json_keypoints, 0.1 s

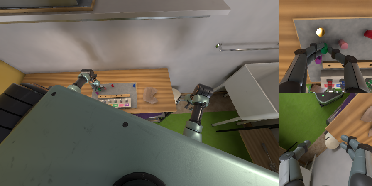R 453 -206 163, 0 0 -100, 32 95 0, 80, tips 0 -49 146, 12 48 146, -12 48 146. L 371 544 43, 0 0 -100, 35 -94 0, 9, tips 0 13 145, 12 -11 146, -12 -15 146. Base. Head 22 64. Camera 108 24 865, 40 16 -90, 37 -93 0
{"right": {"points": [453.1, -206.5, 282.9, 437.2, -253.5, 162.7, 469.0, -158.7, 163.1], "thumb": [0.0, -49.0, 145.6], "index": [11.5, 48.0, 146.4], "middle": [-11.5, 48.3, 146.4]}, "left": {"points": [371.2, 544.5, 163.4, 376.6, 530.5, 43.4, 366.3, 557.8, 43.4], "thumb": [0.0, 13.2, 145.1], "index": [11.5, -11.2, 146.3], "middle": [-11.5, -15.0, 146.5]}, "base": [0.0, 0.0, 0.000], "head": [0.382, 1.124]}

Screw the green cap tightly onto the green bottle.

{"right": {"points": [453.2, -206.4, 282.9, 437.3, -253.5, 162.7, 469.1, -158.4, 163.1], "thumb": [0.0, -48.8, 145.5], "index": [11.5, 48.1, 146.3], "middle": [-11.5, 48.5, 146.2]}, "left": {"points": [371.2, 544.5, 164.7, 374.9, 534.8, 44.7, 367.8, 553.5, 44.6], "thumb": [0.0, 6.3, 143.0], "index": [11.5, -6.0, 145.0], "middle": [-11.5, -8.9, 144.5]}, "base": [0.1, -0.1, -0.001], "head": [0.381, 1.124]}
